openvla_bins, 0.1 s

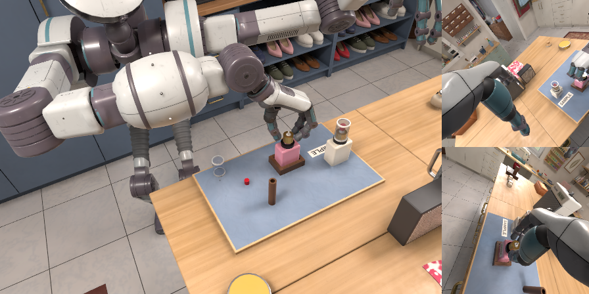R 171 -36 872, 9 71 69, 99 -13 1, 29, tips 21 33 153, 34 82 154, 9 83 154. L 425 -283 768, 9 71 70, -13 -69 71, 119, tips 21 14 152, 30 -130 154, 6 -130 154. Camera 1606, -8 -71 -70

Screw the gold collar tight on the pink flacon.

128 128 128 128 128 128 63 128 128 128 128 129 128 128 128 128 128 128 128 128 128 128 255 128 128 128 128 128 128 128 128 128
